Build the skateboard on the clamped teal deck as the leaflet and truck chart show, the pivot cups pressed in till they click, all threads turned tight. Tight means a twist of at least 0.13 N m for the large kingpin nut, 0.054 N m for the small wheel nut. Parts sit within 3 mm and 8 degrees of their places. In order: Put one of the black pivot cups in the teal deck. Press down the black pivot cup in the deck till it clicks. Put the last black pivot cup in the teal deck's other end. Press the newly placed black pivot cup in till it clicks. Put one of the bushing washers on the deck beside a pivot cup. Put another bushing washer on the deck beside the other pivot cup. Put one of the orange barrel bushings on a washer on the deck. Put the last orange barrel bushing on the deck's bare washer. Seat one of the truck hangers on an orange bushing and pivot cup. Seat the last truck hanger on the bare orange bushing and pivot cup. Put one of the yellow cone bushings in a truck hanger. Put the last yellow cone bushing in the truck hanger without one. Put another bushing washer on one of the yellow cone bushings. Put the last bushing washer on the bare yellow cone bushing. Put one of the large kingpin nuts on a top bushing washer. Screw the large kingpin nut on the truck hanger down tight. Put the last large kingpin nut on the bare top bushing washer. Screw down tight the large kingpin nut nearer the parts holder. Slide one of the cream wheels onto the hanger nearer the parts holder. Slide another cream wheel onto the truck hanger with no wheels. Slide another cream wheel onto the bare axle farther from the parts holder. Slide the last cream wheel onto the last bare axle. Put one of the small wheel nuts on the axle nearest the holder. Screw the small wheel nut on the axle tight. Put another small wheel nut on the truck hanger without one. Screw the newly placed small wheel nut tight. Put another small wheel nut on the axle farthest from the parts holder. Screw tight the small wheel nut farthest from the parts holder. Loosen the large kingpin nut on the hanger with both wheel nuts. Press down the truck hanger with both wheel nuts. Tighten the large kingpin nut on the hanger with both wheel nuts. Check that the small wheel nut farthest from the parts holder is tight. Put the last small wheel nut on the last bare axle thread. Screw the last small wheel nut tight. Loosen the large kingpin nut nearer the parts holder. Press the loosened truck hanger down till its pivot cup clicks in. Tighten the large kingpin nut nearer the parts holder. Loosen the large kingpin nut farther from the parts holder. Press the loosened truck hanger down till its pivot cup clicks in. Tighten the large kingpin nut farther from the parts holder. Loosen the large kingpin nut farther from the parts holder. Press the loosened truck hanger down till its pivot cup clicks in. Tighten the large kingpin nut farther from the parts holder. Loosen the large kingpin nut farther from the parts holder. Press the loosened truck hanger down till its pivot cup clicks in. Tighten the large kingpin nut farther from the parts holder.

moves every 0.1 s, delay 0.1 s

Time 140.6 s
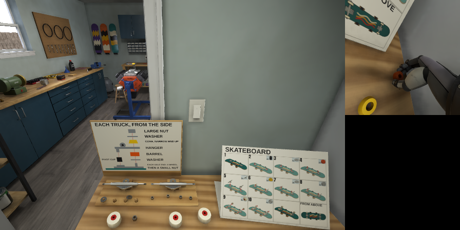C525 R663664326500600500570500572021t513522604i520554605m505556605r491534555e608587254 E500525

Rt500499500i499500500m500496500
Rt500503499i499499499m500499499
Rt500508498i499498499m500498499r500500499
Rt501513497i499495498m500497498r500500497
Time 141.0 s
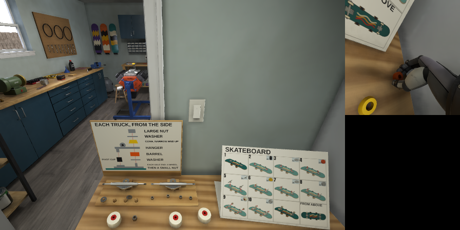C525 R663664326500600500570500572020t513521604i520553605m505554605r491534555e608587254 E500525

R499496500
R499490500i499494498m500495498
R499480500r500500498
R499470499r500500498
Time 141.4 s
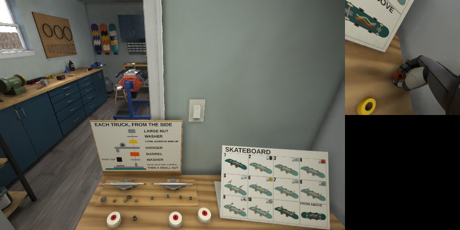C525 R663663326500600500570500572018t513523604i519552605m505554605r491534552e608587254 E500525

R499461499r500500498
R499455499
R498451500r500501498
R498450500
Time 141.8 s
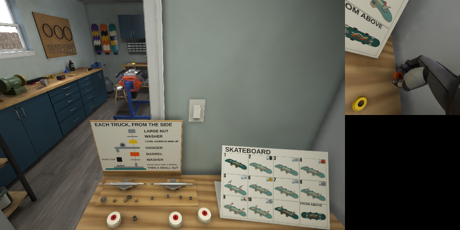C525 R663650326500600501570500572018t513523604i519552605m505554605r491534550e609584249 E500525

R499458499
R499474499r500501498
hold
R499496500
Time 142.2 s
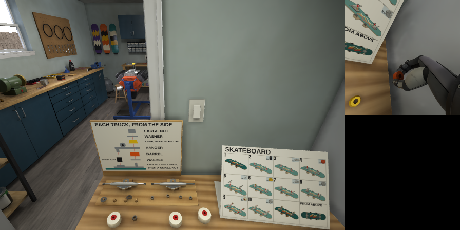C525 R663638326500600500570500572018t513523604i519552605m505554605r491536548e610582245 E500525

R499498500
hold
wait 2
B500502500
B500509500
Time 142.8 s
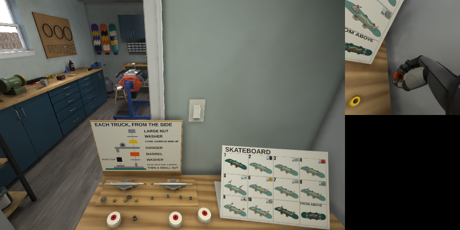C525 R663638326500600500570500572018t513523604i519552605m505554605r491536547e610582244 E500525

B499519500
B499530500
B498539500
B498548500
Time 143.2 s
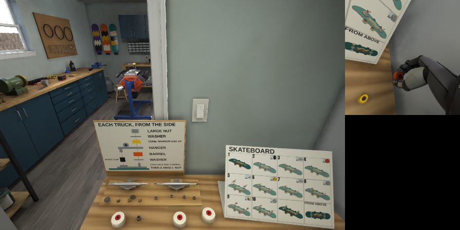C525 R662638326500600500570500572018t513523604i519552605m505554605r491536547e609582244 E500525

B498555500
B498561500
B497565500
B497569500
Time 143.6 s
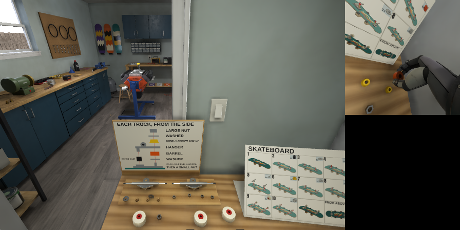C525 R662638326500600500570500572018t513523604i519552605m505554605r491536547e610582244 E500525

B497571500
B497571500
B497569500
B498566499
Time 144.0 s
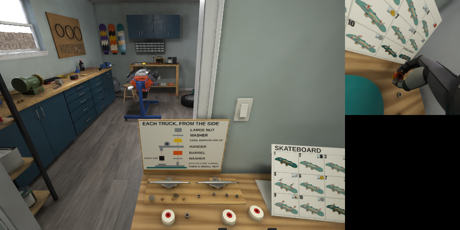C525 R663638326500600500570500572018t513523604i519552605m505554605r491536547e610582244 E500525

Rt500511497 B498561499
B498555500
B498548500
B498539500
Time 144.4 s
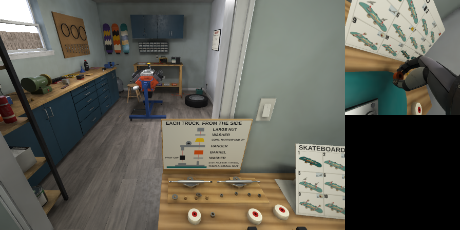C525 R663638326500600500570500572017t513523604i519552605m505554605r491536547e611582244 E500525

B499530500
B499520500
B500510500
hold
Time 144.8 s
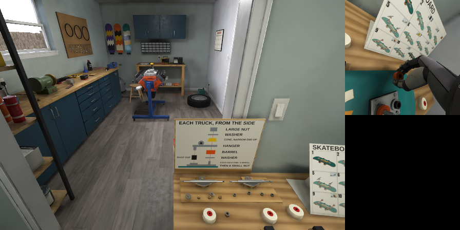C525 R663637326500600500570500572017t512523604i519552605m505554605r491536547e611582245 E500525

hold
hold
hold
R475496496500489500500
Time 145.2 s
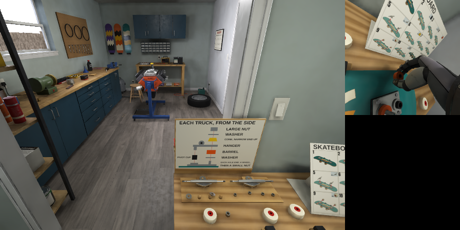C525 R663638326500600500570500572017t512523604i519552605m505554605r491536547e610582244 E500525

R453494491500479500500
R435492488500470500500
R429490486500467499500
R427490487500466500500
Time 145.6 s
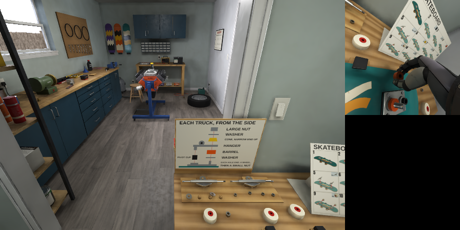C525 R652637324500600500556500583017t512523604i519552605m505554605r491536547e611584235 E500525

R427491487500465500500
R427492487500465500500
R427492487500465500500
R427492487499466500500
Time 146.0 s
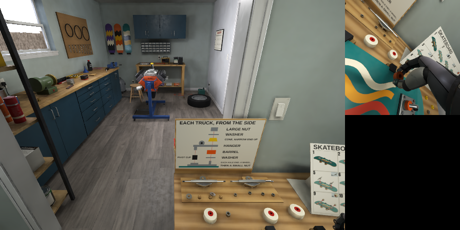C525 R628634320501600501520499598017t512523604i519552605m505554605r491536547e610588223 E500525

R427491487499466501500
R427492487499465501500
R427492487500465501500
R427492488500465500500
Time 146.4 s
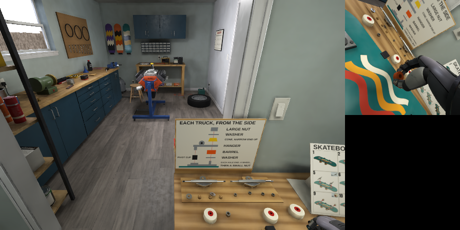C525 R605631315501600500482500598017t512523604i519552605m505554605r491536547e609590219 E500525

R428492488500466500500
R432493488499468500500
R439495489499471501500
R453503491499478501500
